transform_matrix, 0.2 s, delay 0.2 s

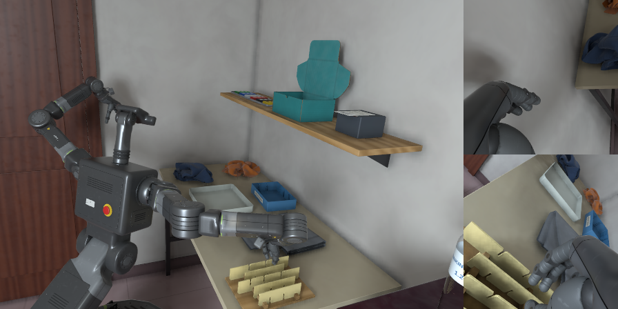R 80 -679 922, 20 -2 -98, 58 81 10, 16, tips 15 31 125, 24 61 126, 6 62 126, -10 40 66, -21 39 60. L 407 418 1164, 0 0 -100, -100 0 0, 96, tips 15 12 123, 21 -106 124, 4 -106 125, -13 -107 122, -28 -104 102. Base. Camera -795 -1004 1566, 83 47 -31, 51 -86 5
right matrix: -0.790 0.580 0.200 0.080 0.589 0.808 -0.017 -0.679 -0.172 0.104 -0.980 0.922; gripper: 0.016; thumb: 0.015 0.031 0.125; index: 0.024 0.061 0.126; middle: 0.006 0.062 0.126; ring: -0.010 0.040 0.066; little: -0.021 0.039 0.060
left matrix: -0.001 -1.000 0.005 0.407 -1.000 0.001 -0.003 0.418 0.003 -0.005 -1.000 1.164; gripper: 0.096; thumb: 0.015 0.012 0.123; index: 0.021 -0.106 0.124; middle: 0.004 -0.106 0.125; ring: -0.013 -0.107 0.122; little: -0.028 -0.104 0.102
base: 0.000 0.000 0.000

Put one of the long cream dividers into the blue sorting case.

right matrix: -0.790 0.580 0.201 0.080 0.589 0.808 -0.018 -0.680 -0.172 0.104 -0.980 0.904; gripper: 0.012; thumb: 0.015 0.033 0.125; index: 0.024 0.061 0.125; middle: 0.006 0.060 0.126; ring: -0.011 0.040 0.066; little: -0.022 0.039 0.060
left matrix: -0.001 -1.000 0.004 0.407 -1.000 0.001 -0.003 0.418 0.003 -0.004 -1.000 1.164
